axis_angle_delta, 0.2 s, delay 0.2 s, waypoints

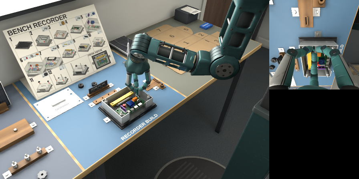R 360 135 865, -1 -2 -100, -87 49 0, 13, tips 0 -15 152, 13 7 152, -13 8 153. Base. Camera -182 643 1486, 56 -51 -65, -67 -74 1

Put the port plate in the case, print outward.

position: 0.0 0.0 0.6; gripper: 1.3; thumb: 0.0 0.0 0.0; index: 0.0 0.0 0.0; middle: 0.1 0.0 0.0
base: 0.0 0.0 0.0
